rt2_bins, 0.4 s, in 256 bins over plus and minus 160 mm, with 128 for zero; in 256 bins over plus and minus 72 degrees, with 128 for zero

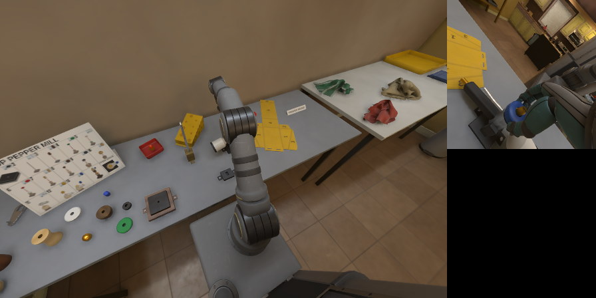R 451 -140 123, 1 0 -100, -99 -13 -1, 34, tips 12 16 104, 20 62 106, 5 62 105. Base. Head -26 52. Camera 8 125 638, 56 -27 -79, -44 -90 0

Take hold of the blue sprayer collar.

0 128 128 128 128 128 114 193 128 128 128 128 128 128 128 128 128 128 128 128 128 128
